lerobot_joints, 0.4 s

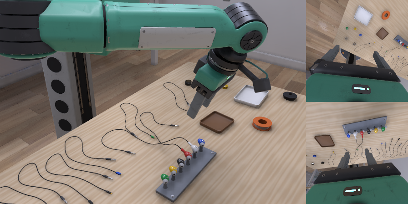R joints 115 66 -116 101 -66 98 -128, 497 -409 162, -32 11 -94, -34 -94 0, 50. L joints 116 17 -87 95 -64 98 -99, 501 -12 336, 0 0 -100, 0 -100 0, 110. Torso joints 559. Camera 572 -994 525, -26 81 -52, 95 31 0
{"right_j1.pos": 115.3, "right_j2.pos": 66.3, "right_j3.pos": -116.1, "right_j4.pos": 100.8, "right_j5.pos": -65.5, "right_j6.pos": 97.5, "right_j7.pos": -128.1, "right_grip.pos": 45, "left_j1.pos": 115.8, "left_j2.pos": 17.0, "left_j3.pos": -87.2, "left_j4.pos": 95.3, "left_j5.pos": -64.4, "left_j6.pos": 97.6, "left_j7.pos": -99.4, "left_grip.pos": 100, "t1.pos": 559.3}

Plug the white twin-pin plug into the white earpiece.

{"done": true}
